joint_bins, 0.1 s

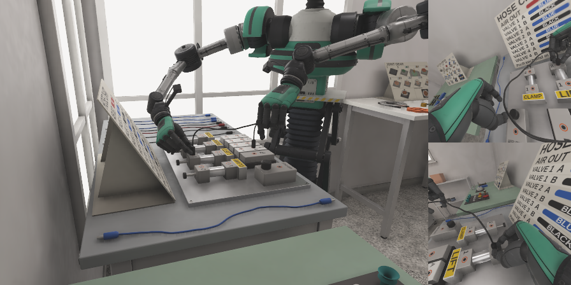R joints 49 63 -72 78 144 -39 -31, 500 -247 63, -17 71 -69, 97 26 3, 0, tips 19 37 124, 17 58 126, 7 45 62, -10 43 56, -22 42 51. L joints 99 30 -112 108 -134 54 -99, 492 -7 148, 7 -5 -100, -95 30 -9, 14, tips 15 -26 124, 15 -68 126, 7 -44 74, -10 -40 66, -21 -39 60. Torso joints 350. Base. Camera 1212 203 365, -85 -43 -31, -46 89 0

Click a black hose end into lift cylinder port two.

128 128 128 128 128 128 128 0 128 128 128 129 129 128 128 128 128 128 128 128 128 128 128 128 128 128 128 128 128 128 37 128 128 128 128 128 128 128 128 128 128 128 128 128 128 128 128 128 128 128
